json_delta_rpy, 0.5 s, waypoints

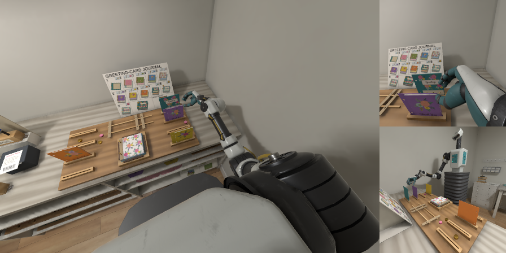R 588 -251 174, 41 64 -65, 91 -33 25, 26, tips 15 26 124, 24 68 126, 6 68 125, -10 40 66, -22 39 60. Base. Head -25 55. Camera 57 -35 733, 52 -24 -82, -42 -91 0

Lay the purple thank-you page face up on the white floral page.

{"arm": {"position": {"x": -1.2, "y": 22.7, "z": -23.8}, "rotation": {"roll": 0.3, "pitch": -0.7, "yaw": 0.0}, "grip": 0.20, "thumb": {"thumb_x": 0.0, "thumb_y": 3.2, "thumb_z": 0.0}, "index": {"index_x": 0.0, "index_y": -3.2, "index_z": 0.0}, "middle": {"middle_x": 0.0, "middle_y": -3.1, "middle_z": 0.0}, "ring": {"ring_x": 0.0, "ring_y": 0.0, "ring_z": -0.2}, "little": {"little_x": 1.0, "little_y": 0.0, "little_z": 0.0}}}
